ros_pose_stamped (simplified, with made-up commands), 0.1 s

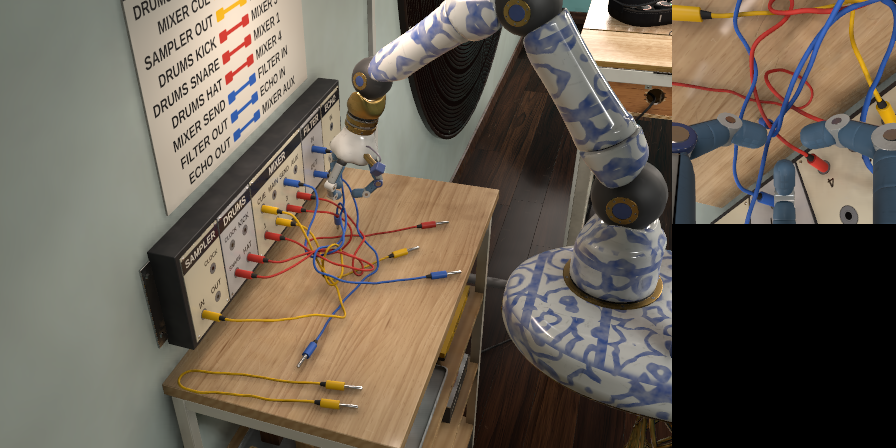R 575 -69 128, 24 8 -97, 92 30 25, 30, tips 0 -23 132, 19 12 132, -19 12 133. Base. Camera 90 1079 896, 33 -76 -56, -93 -37 -5
pose: {position: {x: 0.5751, y: -0.0688, z: 0.1281}, orientation: {x: 0.582, y: 0.803, z: 0.103, w: 0.077}}
gripper: {position: 0.0295}
thumb: {thumb_x: 0.0000, thumb_y: -0.0232, thumb_z: 0.1324}
index: {index_x: 0.0194, index_y: 0.0116, index_z: 0.1324}
middle: {middle_x: -0.0193, middle_y: 0.0116, middle_z: 0.1328}
base: {forward: 0.0000, left: 0.0000, turn_left: 0.000}

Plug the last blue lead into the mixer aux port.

pose: {position: {x: 0.5752, y: -0.0652, z: 0.1200}, orientation: {x: 0.553, y: 0.823, z: 0.103, w: 0.080}}
gripper: {position: 0.0291}
index: {index_x: 0.0195, index_y: 0.0117, index_z: 0.1324}
middle: {middle_x: -0.0194, middle_y: 0.0117, middle_z: 0.1328}
base: {forward: 0.0001, left: 0.0000, turn_left: 0.000}
